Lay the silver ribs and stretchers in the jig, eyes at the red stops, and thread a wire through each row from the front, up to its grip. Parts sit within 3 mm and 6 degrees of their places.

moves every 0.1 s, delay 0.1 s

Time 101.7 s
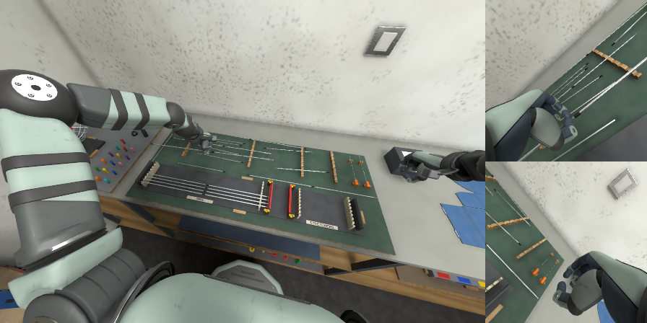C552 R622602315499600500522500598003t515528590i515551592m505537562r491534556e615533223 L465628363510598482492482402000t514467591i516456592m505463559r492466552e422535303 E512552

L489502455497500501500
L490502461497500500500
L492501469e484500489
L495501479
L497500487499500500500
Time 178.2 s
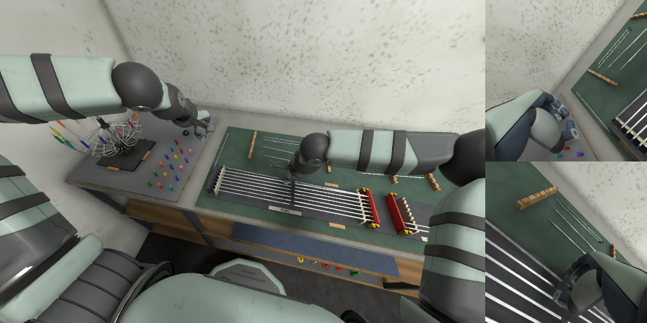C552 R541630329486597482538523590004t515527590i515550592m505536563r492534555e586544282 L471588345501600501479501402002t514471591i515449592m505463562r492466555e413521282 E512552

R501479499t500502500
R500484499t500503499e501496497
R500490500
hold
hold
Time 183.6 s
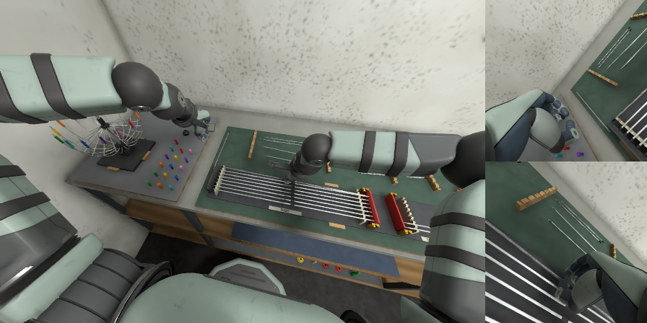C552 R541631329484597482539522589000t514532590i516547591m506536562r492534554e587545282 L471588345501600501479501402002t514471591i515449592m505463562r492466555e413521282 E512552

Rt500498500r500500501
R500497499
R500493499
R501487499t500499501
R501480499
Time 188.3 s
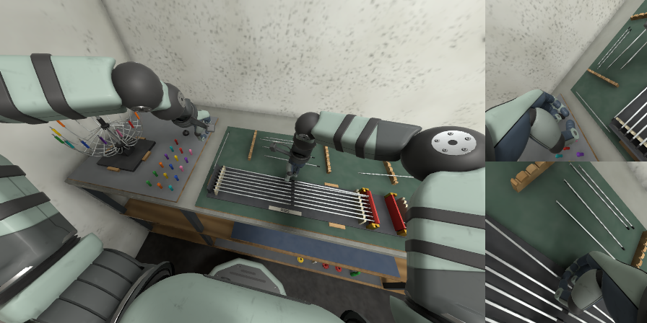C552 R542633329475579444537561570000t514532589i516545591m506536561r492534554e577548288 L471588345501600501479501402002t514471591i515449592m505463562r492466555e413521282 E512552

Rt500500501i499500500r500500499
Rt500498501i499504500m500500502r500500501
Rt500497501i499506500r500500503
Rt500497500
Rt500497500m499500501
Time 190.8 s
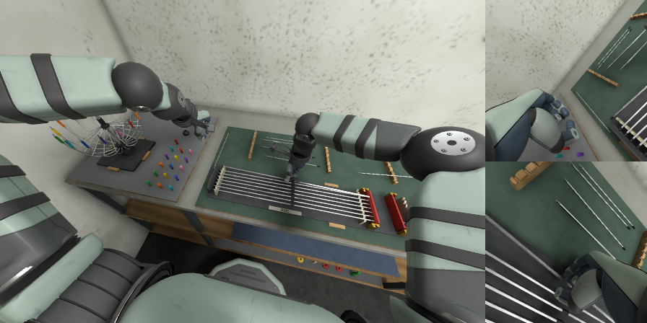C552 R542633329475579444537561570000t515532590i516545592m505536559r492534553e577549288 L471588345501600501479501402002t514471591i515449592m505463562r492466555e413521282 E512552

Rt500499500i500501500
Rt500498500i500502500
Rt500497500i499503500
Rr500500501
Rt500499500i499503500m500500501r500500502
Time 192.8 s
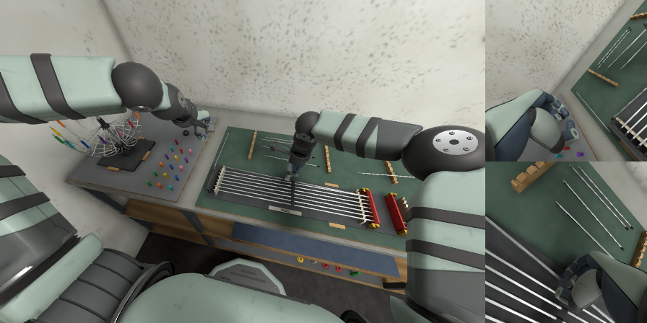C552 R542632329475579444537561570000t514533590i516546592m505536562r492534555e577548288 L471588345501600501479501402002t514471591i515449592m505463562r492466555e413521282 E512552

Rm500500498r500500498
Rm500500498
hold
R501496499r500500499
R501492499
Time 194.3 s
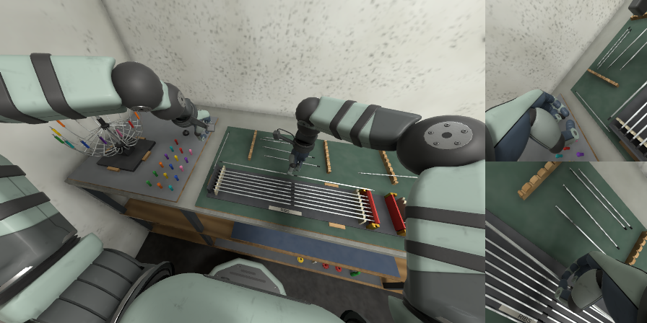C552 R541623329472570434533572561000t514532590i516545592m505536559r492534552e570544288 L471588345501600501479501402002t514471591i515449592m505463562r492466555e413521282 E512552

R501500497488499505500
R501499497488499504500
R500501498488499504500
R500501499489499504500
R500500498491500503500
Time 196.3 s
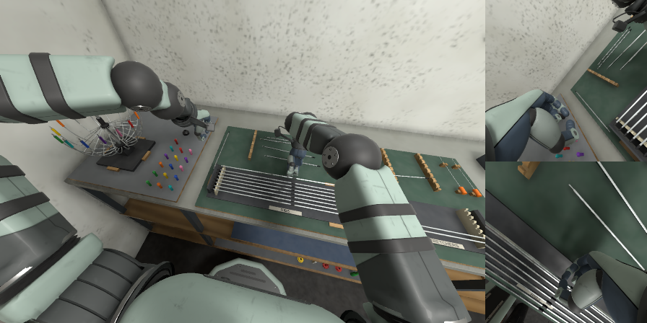C552 R541626328468536413519593531000t514532590i516545592m505536559r492534552e550559295 L471588345501600501479501402002t514471591i515449592m505463562r492466555e413521281 E512552

R500504499
R500503499
R500502498
R501501498t501502500
hold
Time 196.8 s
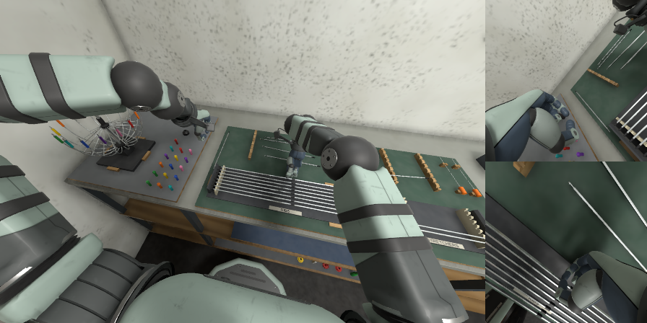C552 R540628328467536413520593531000t514532590i516545592m505536559r492534552e550560295 L471588345501600501479501402002t514471591i515449592m505463562r492466555e413521282 E512552

hold
hold
Rt500502499
R500501498
hold
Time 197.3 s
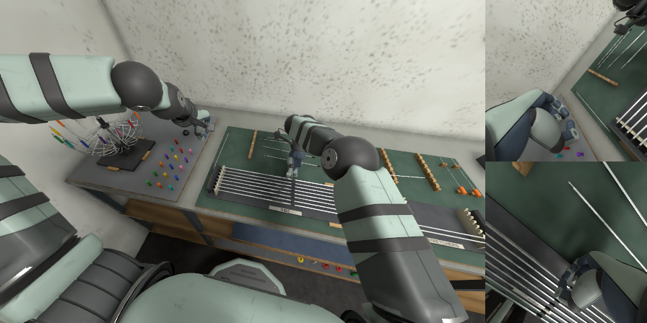C552 R541629328467536413520593531000t515532591i516545592m505536559r492534552e550560295 L471588345501600501479501402002t514471591i515449592m505463562r492466555e413521282 E512552

hold
Rt500501500i500499500
Rt500499500i500501500
hold
Rt500498500
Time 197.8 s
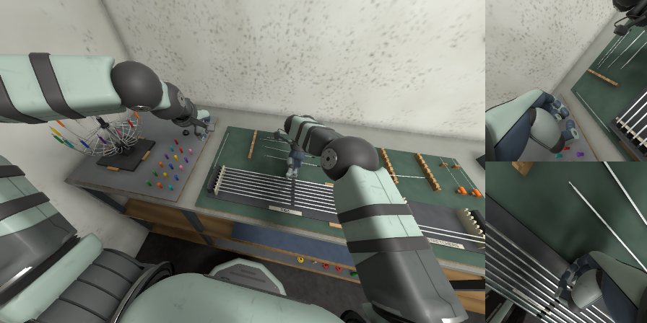C552 R540629328467536413520593531000t515532591i516545592m505536559r492534552e550561295 L471588345501600501479501402002t514471591i515449592m505463562r492466555e413521282 E512552

Rt500498500i500502500
Rt500496500i499505500m500500501r500500501
Rt500498500m500500502r500500502
Rr500500503
Ri500501500m500500502
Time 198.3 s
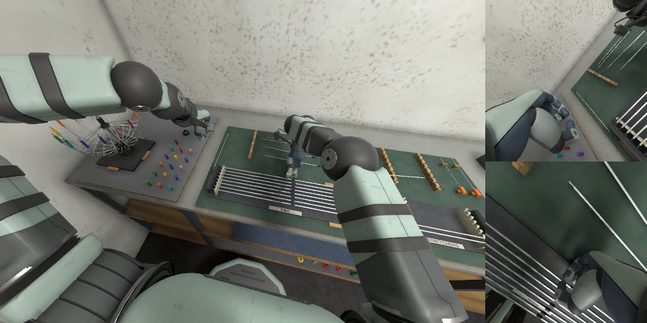C552 R540629328467536413520593531001t515529591i515549592m505536559r492534552e550561295 L471588345501600501479501402002t514471591i515449592m505463562r492466555e413521282 E512552

Rm500500502
hold
hold
R502499502
R503497506
R503495509
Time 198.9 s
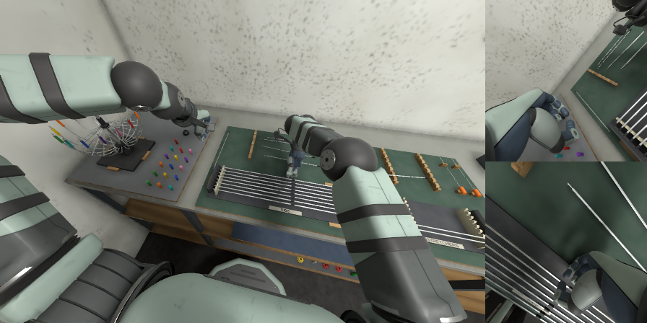C552 R541629329468536413519593531002t515529591i515551592m505536562r492534555e550561296 L471588345501600501479501402002t514471591i515449592m505463562r492466555e413521282 E512552

R503493511501500499500
R504489513505500498500e500500500
R504486515510500497500e503491500
R505487515514500496500
R506491513516500495500
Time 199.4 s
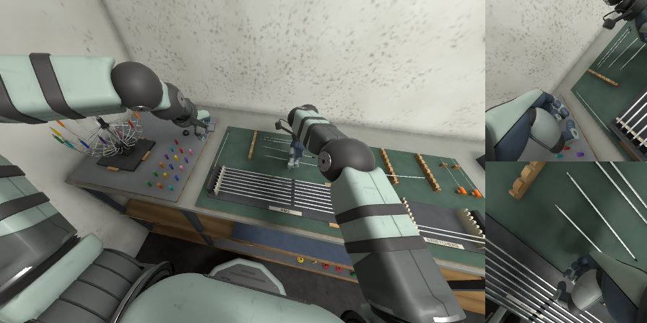C552 R543624337469546417523588541002t515529591i515551592m505536562r492534555e549562295 L471588345501600501479501402002t514471591i515449592m505463562r492466555e413521282 E512552

R506495511517500495500
R506498508518500496500
R505499506518500496500
R505499507518499496500
R505499507518499496500
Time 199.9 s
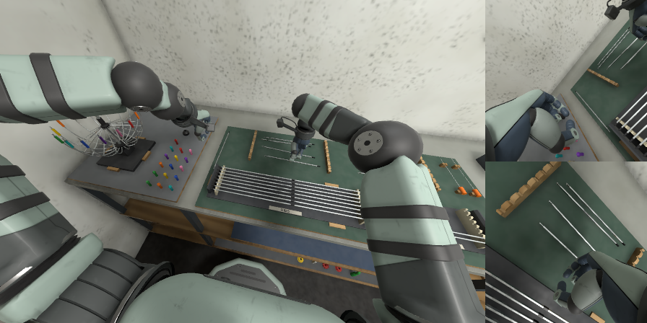C552 R546623344474573436530569566002t515529591i515551592m505536562r492534555e557549292 L471588345501600501479501402002t514471591i515449592m505463562r492466555e413521282 E512552

R505499508519500496500e532491491
R505499508519500496500
R505500507518500497500
R505500507518501497500
R505500507519501497500
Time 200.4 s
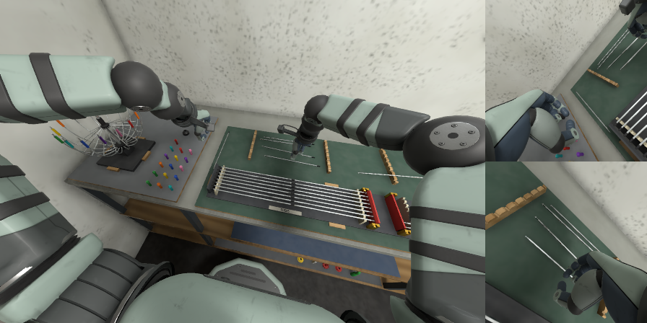C552 R549624349480591464534540585002t515529591i515551592m505536562r492534555e573543287 L471588345501600501479501402002t514471591i515449592m505463562r492466555e413521282 E512552

R505501507518500497500
R505501507518500497500
R505500506516500498500
R504500505513500498500
R503500503510501499500
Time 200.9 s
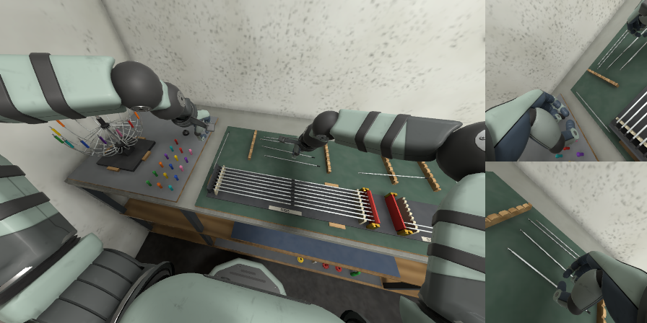C552 R552625355486599495536509593002t515529591i515551592m505536562r492534555e582542282 L471588345501600501479501402002t514471591i515449592m505463562r492466555e413521282 E512552

R502500501506501499500
hold
R500500500
hold
hold
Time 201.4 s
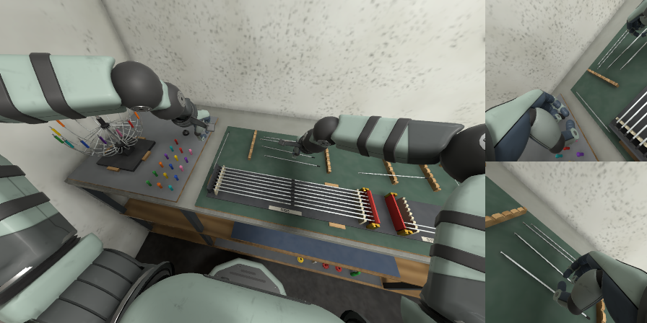C552 R553625356487599503537502593002t515529591i515551592m505536562r492534555e584542282 L471588345501600501479501402002t514471591i515449592m505463562r492466555e413521282 E512552

R501503498
R502508498
R503515499
R503520500
R502520499500501500500
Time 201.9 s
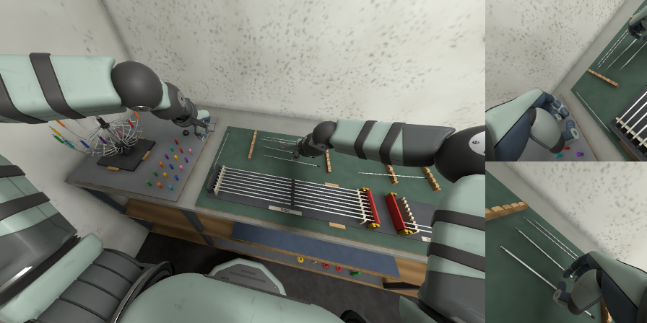C552 R553630356487599503537502593002t515529591i515551592m505536562r492534555e584544283 L471588345501600501479501402002t514471591i515449592m505463562r492466555e413521282 E512552

R501515499
R501511499
R500508499
hold
R500500499
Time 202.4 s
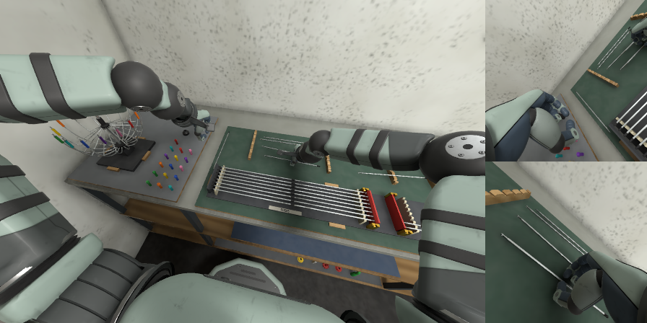C552 R554637356488599503538502593002t515529591i515551592m505536562r492534555e583548285 L471588345501600501479501402002t514471591i515449592m505463562r492466555e413521282 E512552

Rt500502500i500498500
Rt500505500i501495500
hold
Rt500504500i501495500
Rt500503500i500495499
Rt500503500
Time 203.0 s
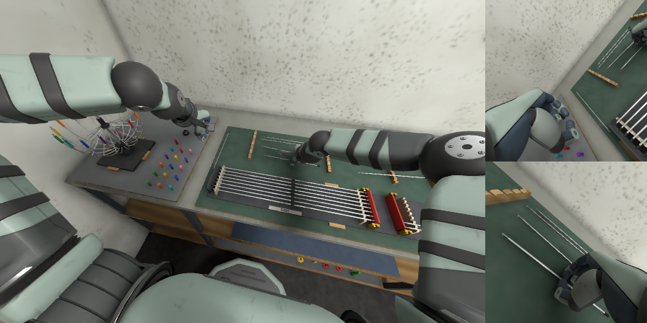C552 R554637356488599503538502593000t515533591i516546592m505536562r492534555e583549285 L471588345501600501479501402002t514471591i515449592m505463562r492466555e413521282 E512552

Rt500500499i500499499m500500499
Rr500500499
Rm500500498r500500498
Rt500502499i500498499
Rm500500498
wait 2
R501496499e502502500
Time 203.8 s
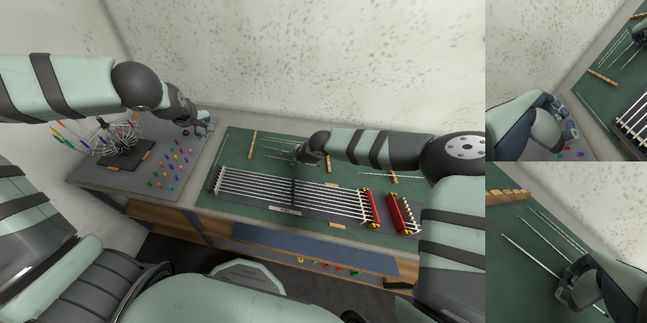C552 R554637356488599503538502593000t514533590i516545592m506536560r492534553e583549285 L471588345501600501479501402002t514471591i515449592m505463562r492466555e413521282 E512552

R501492499
R500487499499500500500
R500482499497500500500
R500476499495499501500
R503470499494499501500
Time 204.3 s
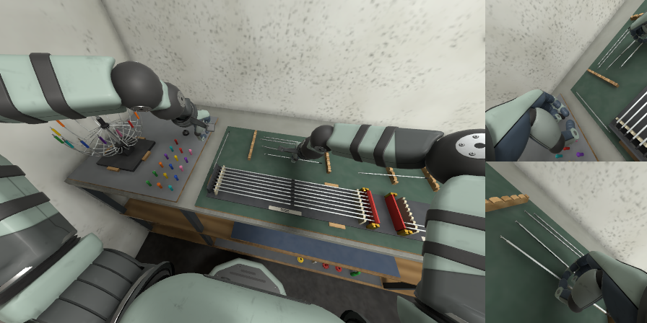C552 R554632356487599501538504592000t514533590i516545592m506536559r492534553e584546284 L471588345501600501479501402002t514471591i515449592m505463562r492466555e412521282 E512552

R512471493494500501500
R522476485495500501500
R532486477497499501500
R538495473
R540500471e536503472
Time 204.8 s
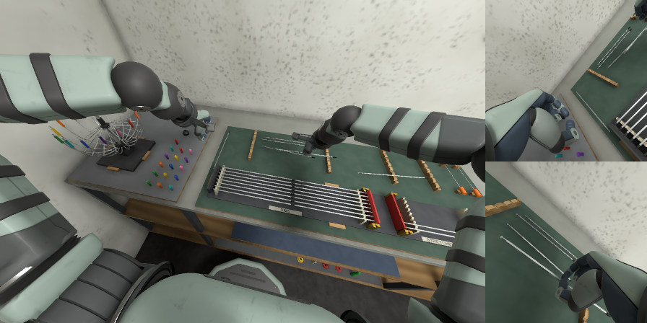C552 R560619352485599492537513592000t514533590i516545592m506536559r492534553e590538276 L471588345501600501479501402002t514471591i515449592m505463562r492466555e413521282 E512552

R540501471
R540500472
R539500472500499500500
R539500472
R539500472
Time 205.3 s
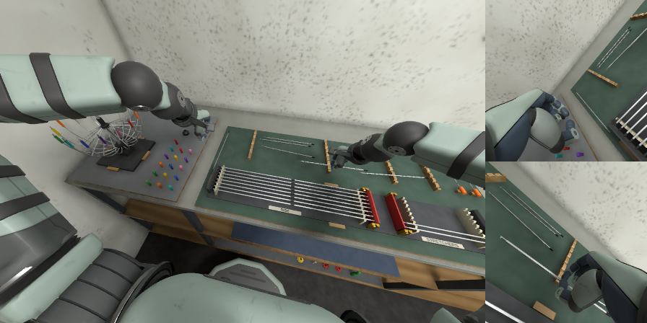C552 R583619336485598491536514592000t514533590i516545592m506536559r492534553e608540258 L471588345501600501479501402002t514471591i515449592m505463562r492466555e412521282 E512552

R539500472
R539500472
R539500472e519520464
R539499473500499499500
R540499473
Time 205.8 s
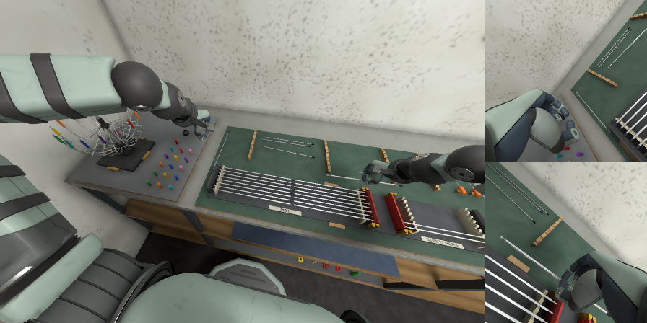C552 R607620319485598491535514593000t514533590i516545592m506536559r492534553e621548237 L471588345501600501479501402002t514471591i515449592m505463562r492466555e412521282 E512552

R540500473
R539500473
R539499473e506533477
R539499473500499499500e504534479
R540500472e501528483
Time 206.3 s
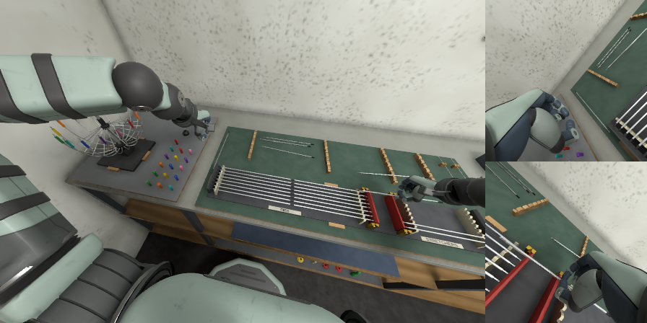C552 R629620304485598491535514593000t514533590i516545592m506536559r492534553e626564219 L471588345501600501479501402002t514471591i515449592m505463562r492466555e412521282 E512552

R539499473
R537500473499500499500
R532499477
R525499482e500500497 Le502500501
R517499487
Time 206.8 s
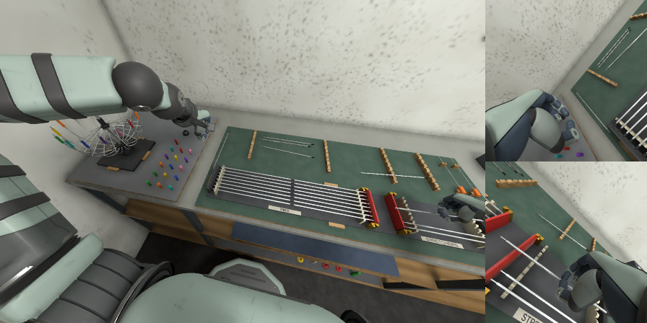C552 R650621290485598491534514593000t514533590i516545592m506536559r492534553e626576213 L471588345501600501479501402002t514471591i515449592m505463562r492466555e412521282 E512552

R509499492
R504498497
hold
hold
hold
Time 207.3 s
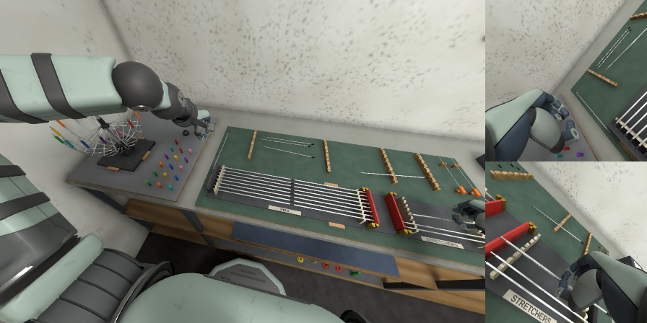C552 R655621286485598491534514593000t514533590i516545592m506536559r492534553e626576212 L471588345501600501479501402002t514471591i515449592m505463562r492466555e412521282 E512552

hold
hold
R497498500
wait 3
R499500499
R499502498500500501500
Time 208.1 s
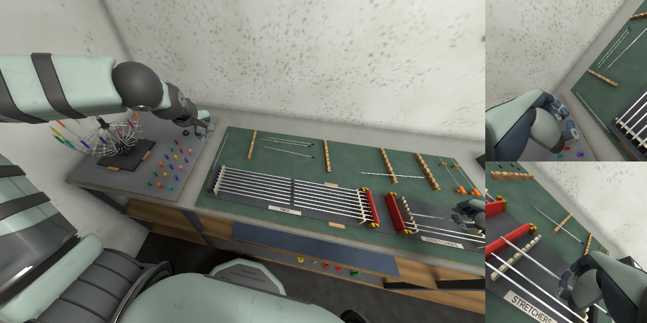C552 R655620286485598491534514593000t514533590i516545592m506536559r492534553e626576212 L471588345501600501479501402002t514471591i515449592m505463562r492466555e412521282 E512552

R499505497500500503500
R500507497501500504500
R500510498501501504500
R499511498500501503500
R498510498500500502500
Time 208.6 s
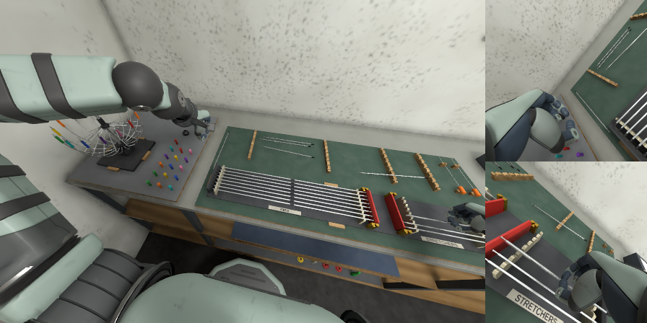C552 R655624286480598492534515593000t514533590i516545592m506536559r492534553e626577212 L471588345501600501479501402002t514471591i515449592m505463562r492466555e412521282 E512552

R498509499
R499507499
R499505499
R499502500
Rt500501500
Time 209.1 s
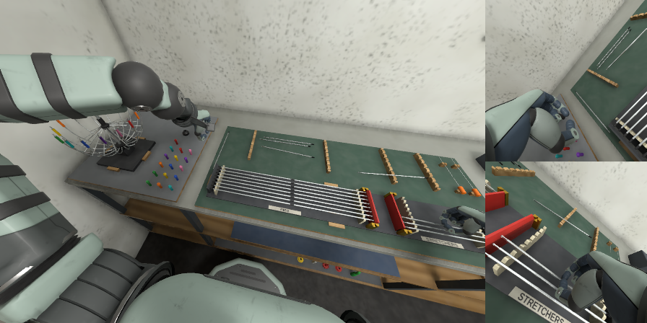C552 R655629285478597492533515593000t514533590i516545592m506536559r492534553e626578211 L471588345501600501479501402002t514471591i515449592m505463562r492466555e412521282 E512552

R499500499i500499500
Rt500499500i500501500
hold
Rt500498500i500502500
hold
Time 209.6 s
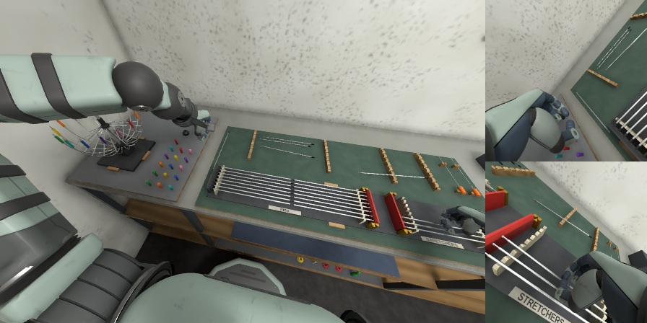C552 R655629285478597492533515593000t514532590i516545592m506536559r492534553e626578211 L471588345501600501479501402002t514471591i515449592m505463562r492466555e412521282 E512552

Rt500496500i499504500
Ri499504500m500500501r500500501
Rm500500502
Rr500500502
Rm500500502
hold
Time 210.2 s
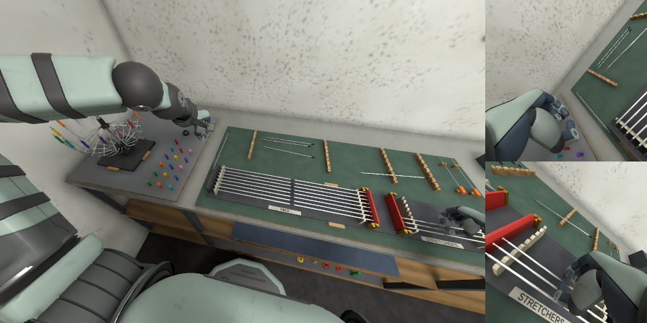C552 R655629285478597492533515593002t514528590i515550592m506536561r492534554e626578211 L471588345501600501479501402002t514471591i515449592m505463562r492466555e412521282 E512552

hold
R499494499
R498488500
R497478502
R493472505
R482476516
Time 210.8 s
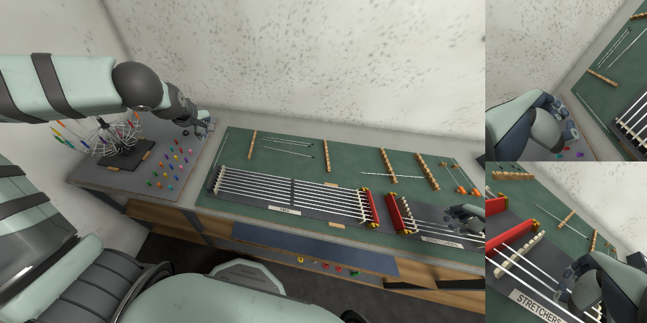C552 R654624286478597492533515593003t514528590i515550592m506536562r492534555e626576212 L471588345501600501479501402002t514471591i515449592m505463562r492466555e412521282 E512552

R471485527501500499500
R465494533
R462498534
R462499535
R463499535501500500500
